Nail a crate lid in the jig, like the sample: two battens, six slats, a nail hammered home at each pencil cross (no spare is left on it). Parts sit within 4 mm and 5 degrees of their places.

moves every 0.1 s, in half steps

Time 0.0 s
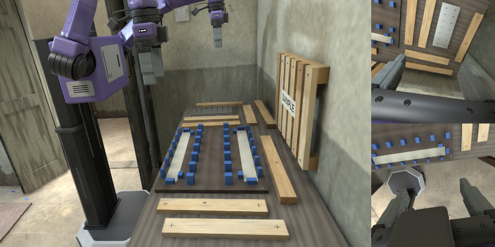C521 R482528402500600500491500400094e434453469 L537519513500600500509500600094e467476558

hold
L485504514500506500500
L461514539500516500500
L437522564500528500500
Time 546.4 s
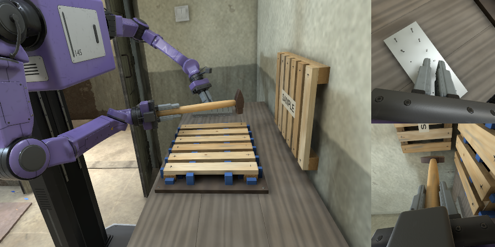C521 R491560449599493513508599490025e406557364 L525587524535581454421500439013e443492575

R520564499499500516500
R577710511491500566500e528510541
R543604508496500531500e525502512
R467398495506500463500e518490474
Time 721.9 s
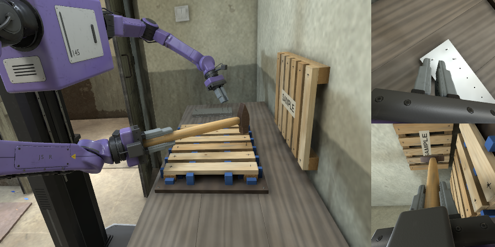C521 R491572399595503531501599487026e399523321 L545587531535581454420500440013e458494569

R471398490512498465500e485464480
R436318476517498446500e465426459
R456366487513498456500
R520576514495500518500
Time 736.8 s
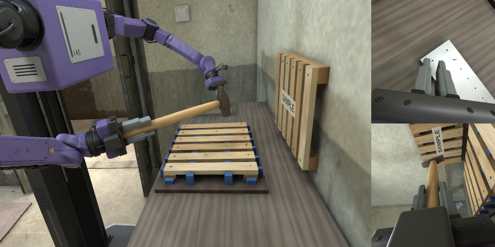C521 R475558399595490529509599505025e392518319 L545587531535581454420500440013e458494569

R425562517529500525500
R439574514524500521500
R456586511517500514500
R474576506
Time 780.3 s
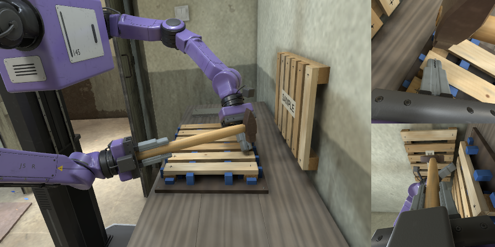C521 R488567383597492522511598487025e392520320 L540585401513579440402500479001e492502496

R498478528499500504500
R498478528
hold
hold
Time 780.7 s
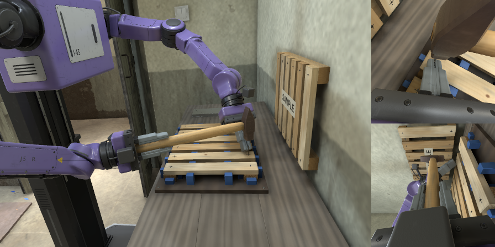C521 R487565387597496522507599486025e392519320 L540585401513579440402500479001e492502496

hold
R502496501
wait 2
R504484501499500502500
R504472501495500507500
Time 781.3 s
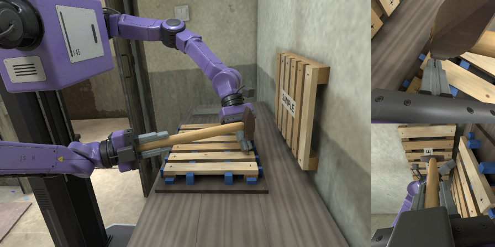C521 R488564387597498522505599486025e392519320 L540585401513579440402500479001e492502496

R504470501495500507500
R503490502
R502550504
R501594506
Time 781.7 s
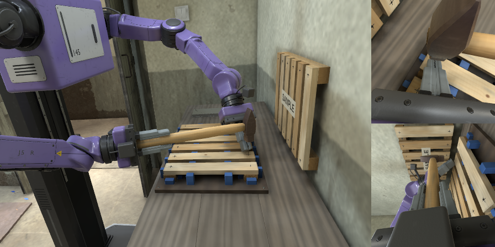C521 R488565387597501523502599484025e392516319 L540585401513579440402500479001e492502496

R501544503e494540520
R498460499501500496500e500480490
R498440496499500497500e505460479 L499506502502500501504
R498460496501500488500e510482490 L499506502502500501490
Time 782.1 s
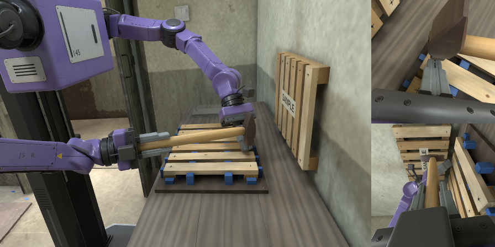C521 R488564387597502522502599484025e392518319 L540585401513579440402500479001e492502496

R498490499504500481500
hold
hold
hold
hold
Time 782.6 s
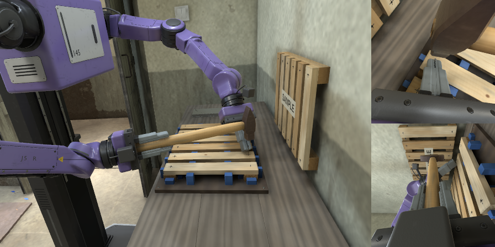C521 R488564387597496522507599485025e393519319 L540585401513579440402500479001e492502496

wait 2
R503484502497500501500
R505474503495498507500
R505472503
R502490504
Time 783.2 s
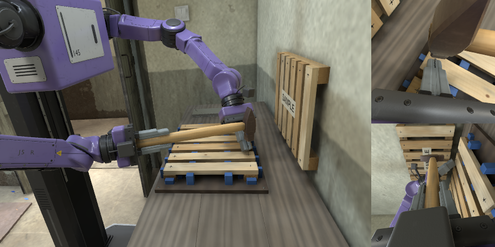C521 R488562387597502523502598483025e393515318 L540585401513579440402500479001e492502496

R501552503
R499598504
R499546502
R500458500
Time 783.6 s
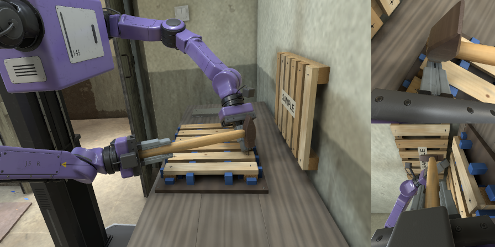C521 R488571388597498523506598483025e394522321 L540585401513579440402500479001e492502496

R499436497499502497500 L499506502502500501504
R498460496502500489500e493488495 L499506502502500501490
R498490499504500481500 L499506502
R498504499
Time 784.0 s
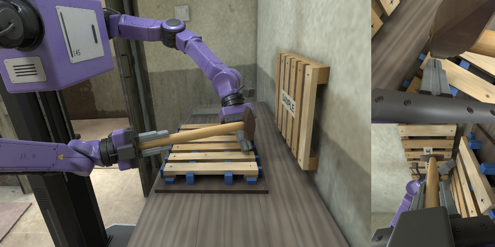C521 R488564387597497523507598483025e393518319 L540585401513579440402500479001e492502496

hold
R499498502502500494500
hold
hold
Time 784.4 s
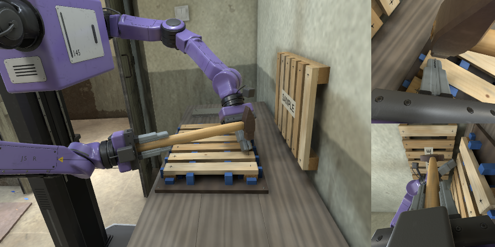C521 R487565387597496523508598483025e393519319 L540585401513579440402500479001e492502496

hold
R504484501501500503500
R506474502499500509500
R506472502
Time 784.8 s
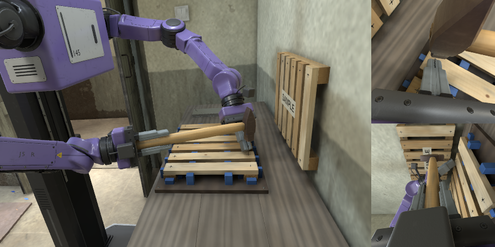C521 R488563387597501523503598483025e393517318 L540585401513579440402500479001e492502496

R503490502
R501554503
R499600504
R499548502
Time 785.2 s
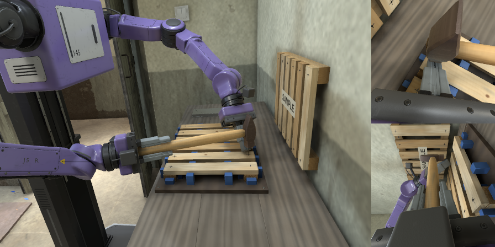C521 R488570388597499523505598483025e393520320 L540585401513579440402500479001e492502496

R500458500
R499436497500500500500
R497458498502500489500
R498488499
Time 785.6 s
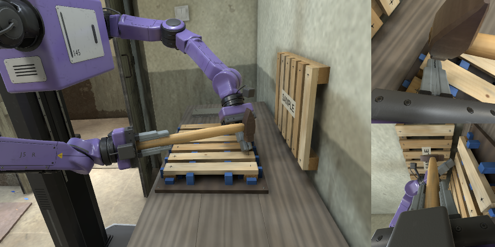C521 R488564387597498523506598484025e394517318 L540585401513579440402500479001e492502496

R498502499503500485500
Re493512507
hold
hold
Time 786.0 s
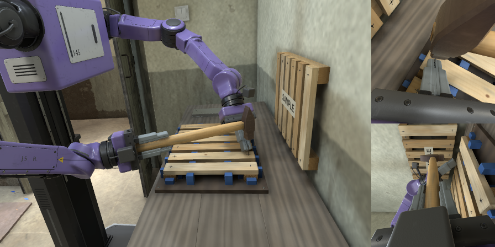C521 R487565387597496523508598484025e393519319 L540585401513579440402500479001e492502496

R500496500501500496500
hold
hold
R504484501499500502500
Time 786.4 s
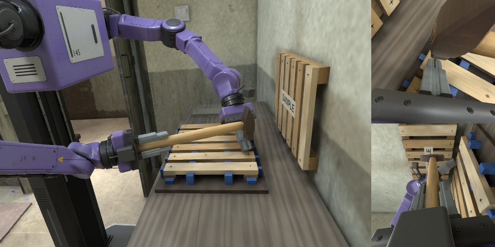C521 R487565387597496523507598484025e393519319 L540585401513579440402500479001e492502496

R506474502498500506500
R506472502498500506500
R503490502
R502546504
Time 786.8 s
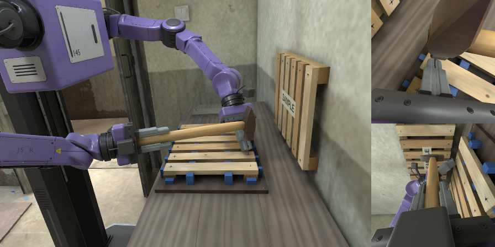C521 R488562387597502523502598482025e393515318 L540585401513579440402500479001e492502496

R499592504
R501542503
R498462499
R498440496499500497500
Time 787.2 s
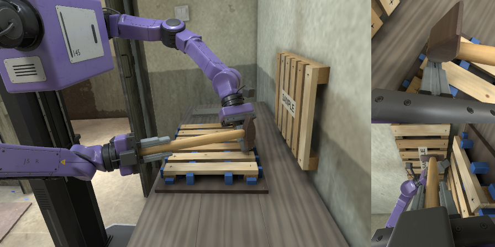C521 R488567387597502523502598482025e394520320 L540585401513579440402500479001e492502496

R498462496502500487500e492492497
R498492499
hold
hold
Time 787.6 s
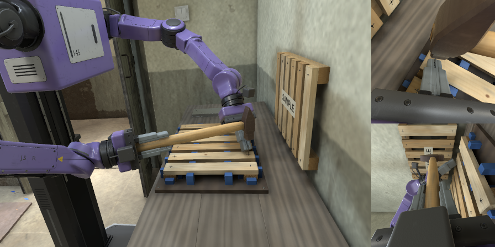C521 R487565387597497523507598483025e393519319 L540585401513579440402500479001e492502496

R500498500502500494500
hold
hold
hold
R504484501499500502500
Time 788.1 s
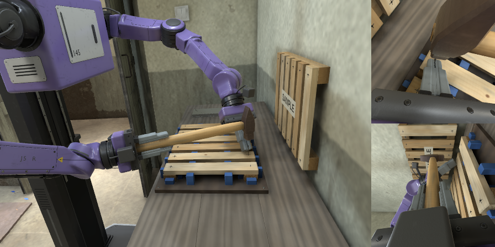C521 R487565387597496523508598484025e393519319 L540585401513579440402500479001e492502496

R506472502498500506500
R506472502498500506500
R502490504
R501550506
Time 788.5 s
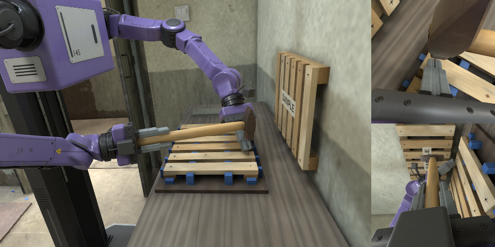C521 R488562387597502523502598482025e393515318 L540585401513579440402500479001e492502496

R499596504
R501546503
R499460497
R498438496501502498500
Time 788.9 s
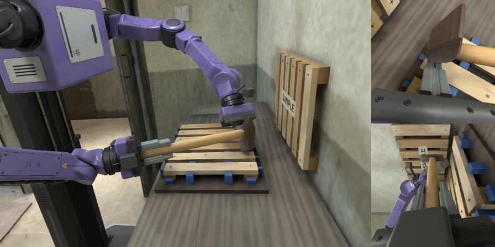C521 R488569388597500523504598483025e393521320 L540585401513579440402500479001e492502496

R498460496502500489500
R497490501504500481500
R498504499
hold
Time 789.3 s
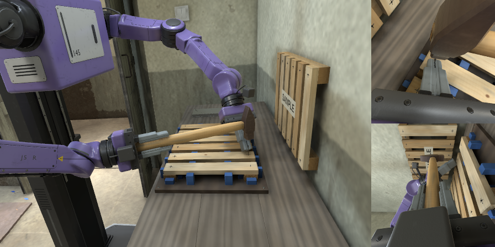C521 R487564387597496523508598483025e393518319 L540585401513579440402500479001e492502496

R500500500502500494500
hold
R502496501
hold
hold
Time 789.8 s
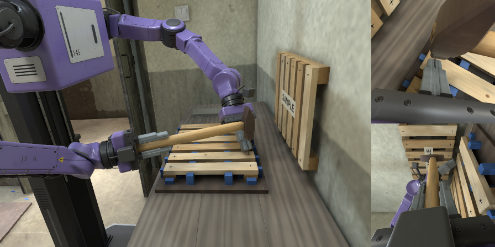C521 R487565387597496523508598484025e393519319 L540585401513579440402500479001e492502496

R504484501499500502500
R504474501500500507500
R504472501500500507500
R503490502e494500501
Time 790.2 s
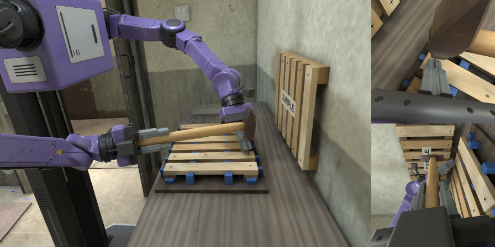C521 R488562387597502523502599483025e394515318 L540585401513579440402500479001e492502496

R502554504
R499604504
R499550502
R498456499
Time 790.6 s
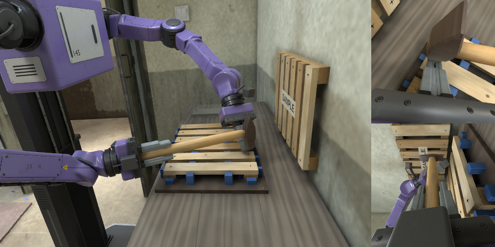C521 R488571388597497523506598484025e393523322 L540585401513579440402500479001e492502496

R498434496500500500500 L499506502502500501504
R497456498502500489500 L501506503502500501490
R498488499504500481500 L499506502
hold
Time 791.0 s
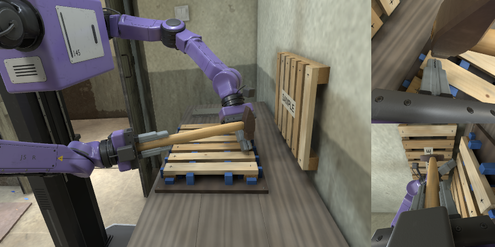C521 R487564387597496523508598484025e393518319 L540585401513579440402500479001e492502496

R500500500
hold
hold
hold
R503484502500500500500
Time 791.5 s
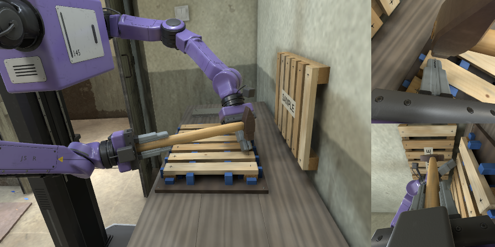C521 R487565387597496523507598484025e393519319 L540585401513579440402500479001e492502496

R505474503498500506500
R505472503498498506500
R503490502
R502548504e493542522
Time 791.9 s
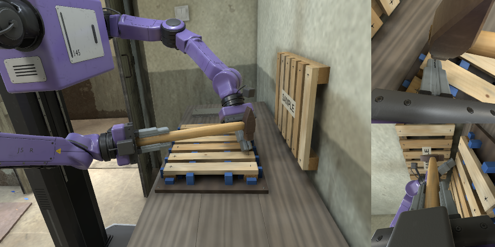C521 R488562388597502523502598483025e393515318 L540585401513579440402500479001e492502496

R499592504
R499544502499502497500
R499462497499502497500
R498440496501502496500
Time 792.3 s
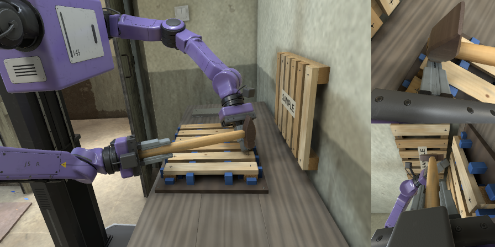C521 R488569388597500523504598483025e392521320 L540585401513579440402500479001e492502496

R497462498502500487500
R497492501
R498504499502500487500
R501500498502500494500
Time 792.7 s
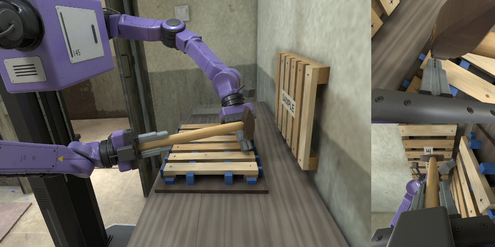C521 R487565387597497523507598483025e393519319 L540585401513579440402500479001e492502496

hold
hold
R502496501
hold
hold
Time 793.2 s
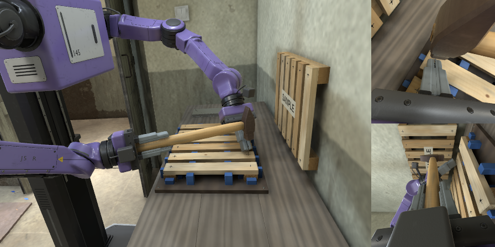C521 R487565387597496523508598484025e393519319 L540585401513579440402500479001e492502496

L499506502502500501512
hold
hold
hold
L498488513
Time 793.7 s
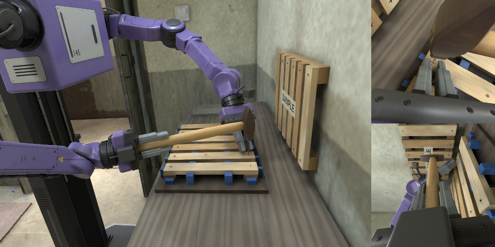C521 R488565387597496523508598484025e393519319 L540585401513579440402500479012e492502496

L492462536
R499486512501506491500 L488442564e515428571
R497468532502514487500 L480432586e511420594
R495452550505522482500 L480446583
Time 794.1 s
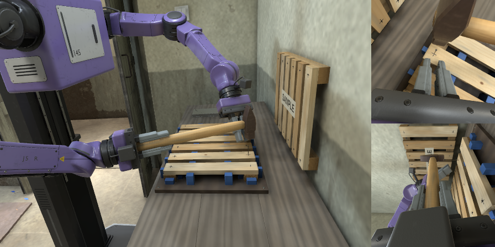C521 R488563388598495520509598483025e392521321 L539578409513579441402500479013e494493505

R494442562506528480500 L484466559
R495440564507528478500
R495440564507528476500e482592580
R496450553505522479500e485576572
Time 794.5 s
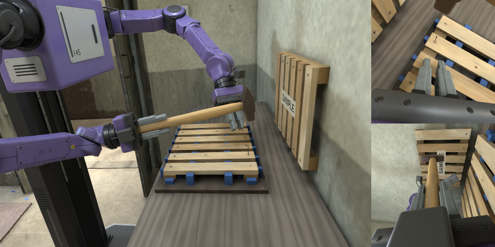C521 R487555398599486504515598485025e390534330 L537574416513579440402500479013e494489512

R495464535503514485500e489550551
Re498524525
R498490506500502493500
hold
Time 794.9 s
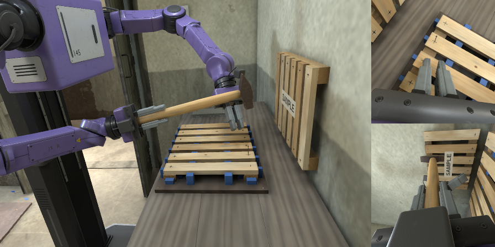C521 R486551403598481498518597485025e388540336 L537574416513579441402500479013e494489512

hold
hold
R499496502
hold
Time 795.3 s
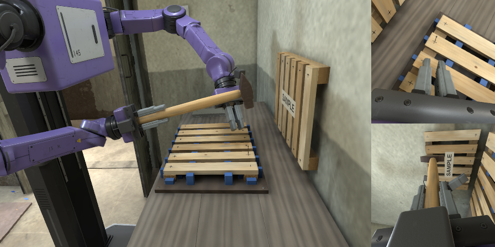C521 R487551402598481498519597485025e388540336 L537574416513579441402500479013e494489512

hold
R499498502
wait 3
R500496500500502493500
R500496500e523496491
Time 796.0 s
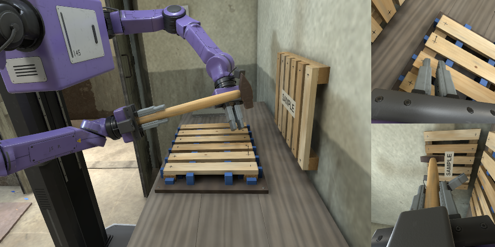C521 R486551403598481497519597485025e388540336 L537574416513579441402500479013e494489512

Re541490482
Re559482470
Re574476463
Re591472458
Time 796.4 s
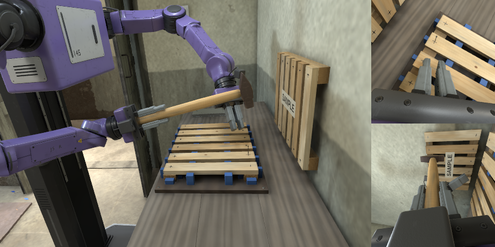C521 R487551403598480497519597485025e389540336 L537574416513579441402500479013e494489512

Re598470456
Re600468457
Re600468457
Re600468457
Re600468457
Re600468457
Re600468457
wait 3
R499496502e508498496
R500494507502498494500e524496490
R500492510e544492482
R500492510505498493500e563490475
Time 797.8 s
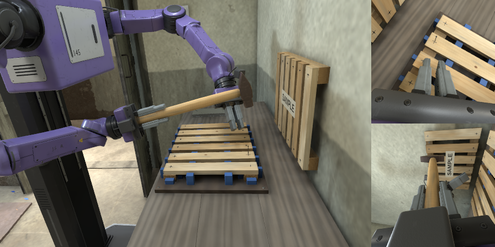C521 R486551404598480497519597486025e392540335 L537574416513579441402500479013e494489512

R501494506502498494500e575482471
R501498498499500494500e576478470
R500500493496500495500e567474473
R500502490e551478479
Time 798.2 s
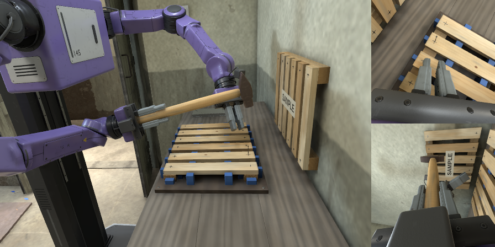C521 R486551404598480497519597486025e403537331 L537574416513579441402500479013e494489512

R498500492496500495500e531484487
hold
hold
hold
hold
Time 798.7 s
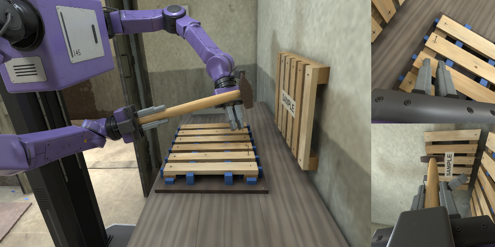C521 R486551403598480497519597485025e407535329 L537574416513579441402500479013e494489512

R501480498502502489500
R501468496503502485500
R501468496503502485500
R499502497502500497500
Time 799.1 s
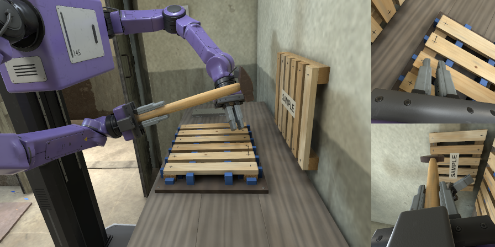C521 R487548402597476496523596486025e407534329 L537574416513579441402500479013e494489512

R498636499503500541500
R493742500504500573500
R494636501502500540500
R497440501500500476500
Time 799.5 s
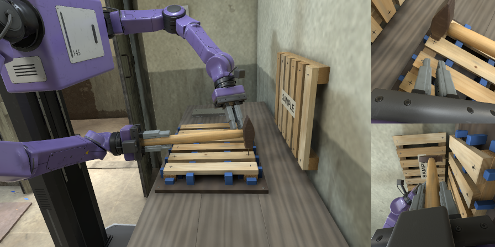C521 R486571402600498496501599488025e406537332 L537574416513579441402500479013e494489512

R498358499498500460500
R503370499500500461500
R498440499499500477500
R497478501
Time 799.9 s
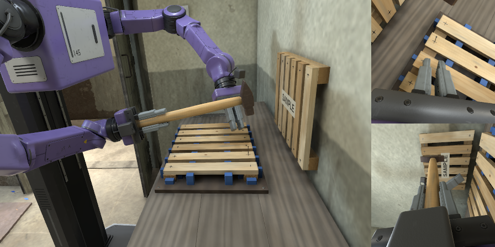C521 R487553402599484496516598487025e407534329 L537574416513579441402500479013e494489512

hold
hold
R500496500500500493500
hold
hold
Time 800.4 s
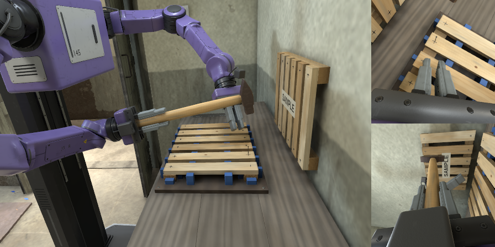C521 R487553402598483496516598487025e407534329 L537574416513579441402500479013e494489512

hold
R480476501499500487500 L499502548500494500500
R464458500499500480500 L501504595501490498500
R462456498 L500506638501484498500
